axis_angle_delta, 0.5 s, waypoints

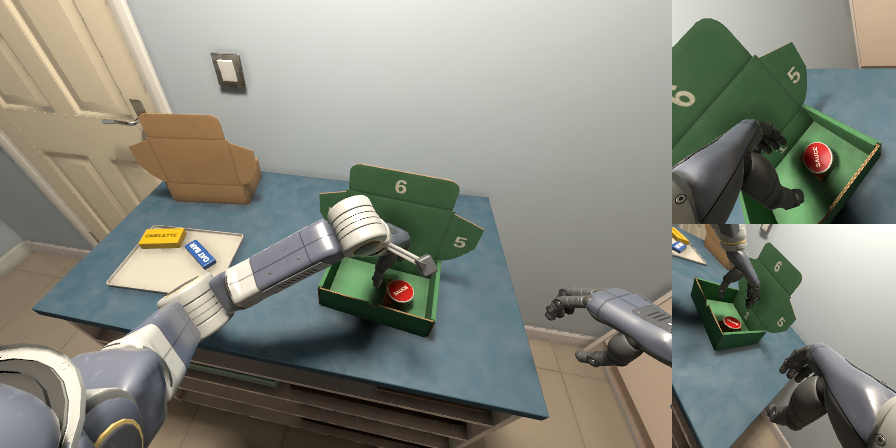R 380 -298 1027, 18 10 -98, 87 45 21, 49, tips 15 15 124, 21 79 125, 4 79 126, -12 79 122, -28 81 109. L 491 -16 970, 0 0 -100, -90 43 0, 69, tips 15 -4 125, 21 -89 125, 4 -89 126, -12 -89 122, -27 -91 109. Base. Head 12 45. Camera 113 15 1464, 69 15 -71, 21 -98 0

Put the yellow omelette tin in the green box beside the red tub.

right position: 0.0 0.1 0.0; rotation: -1.00 -0.06 0.02 0.1; gripper: 4.9; thumb: 0.0 0.0 0.0; index: 0.0 0.0 0.0; middle: 0.0 0.0 0.0; ring: 0.0 0.1 0.0; little: 0.0 0.0 0.0
left position: 1.5 19.1 0.1; rotation: 0.00 0.00 1.00 9.3; gripper: 7.0; thumb: 0.0 0.0 0.0; index: 0.0 0.0 0.0; middle: 0.0 0.0 0.0; ring: 0.0 0.0 0.0; little: 0.0 0.0 0.0
